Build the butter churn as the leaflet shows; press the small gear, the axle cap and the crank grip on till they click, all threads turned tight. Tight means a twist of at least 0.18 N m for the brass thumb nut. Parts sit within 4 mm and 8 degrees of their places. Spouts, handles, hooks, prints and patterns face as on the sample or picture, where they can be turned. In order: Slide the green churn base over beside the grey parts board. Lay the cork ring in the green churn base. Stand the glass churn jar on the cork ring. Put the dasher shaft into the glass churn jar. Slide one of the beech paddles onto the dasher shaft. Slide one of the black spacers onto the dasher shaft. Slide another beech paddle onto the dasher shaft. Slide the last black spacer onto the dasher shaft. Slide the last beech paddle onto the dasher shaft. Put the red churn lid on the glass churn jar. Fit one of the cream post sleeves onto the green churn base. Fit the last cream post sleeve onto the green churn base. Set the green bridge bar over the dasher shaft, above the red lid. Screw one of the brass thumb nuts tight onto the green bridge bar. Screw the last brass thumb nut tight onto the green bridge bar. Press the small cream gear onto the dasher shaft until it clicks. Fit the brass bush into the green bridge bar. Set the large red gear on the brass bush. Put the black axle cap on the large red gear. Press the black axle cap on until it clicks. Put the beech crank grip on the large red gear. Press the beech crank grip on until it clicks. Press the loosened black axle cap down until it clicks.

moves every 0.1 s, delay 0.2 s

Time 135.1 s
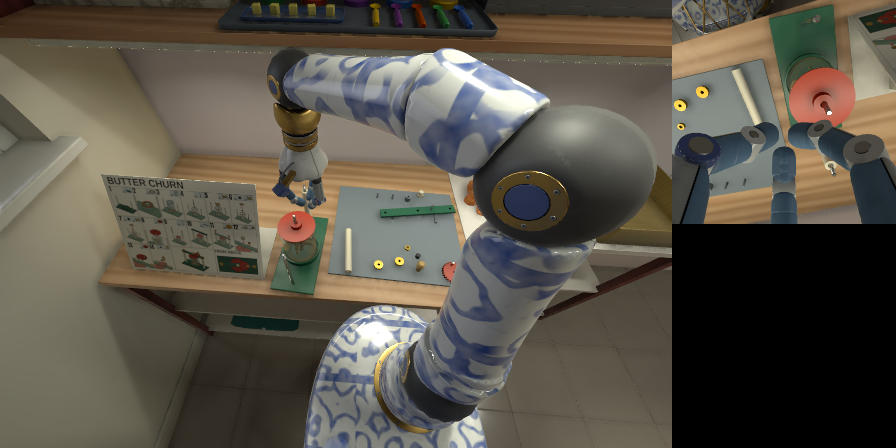C555 R491607343498600498435500576011t500486646i511507646m488507646e545533283

R503508500500499500500
R508519502500497500500t500499500i502501500m499501500
R512530503500492500500t500498500m498501500
R516540503501487500500
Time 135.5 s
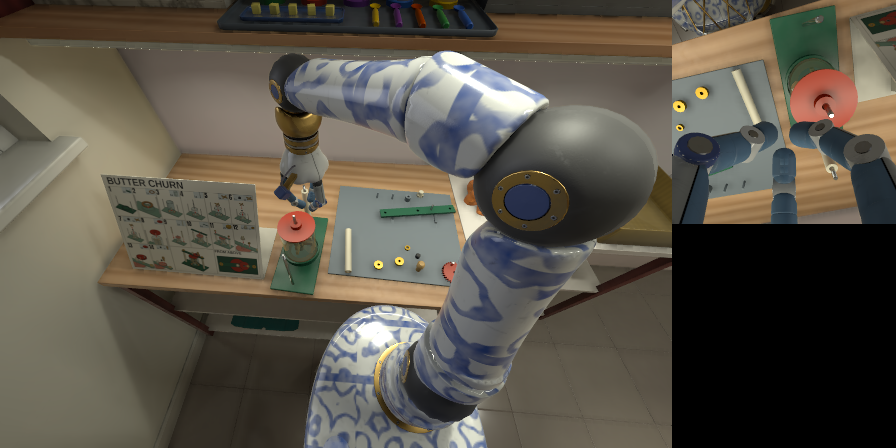C555 R493611343498600497434500575012t500486646i512507646m488507646e546533283

R518545504501483500500t500495500i505503500m495502500
R518547504501480500500t500499500i502501500m499501500
R518547504501478500500t500494500i506503500m495503500
R518546503501478500500t500498500i501501500m499501500
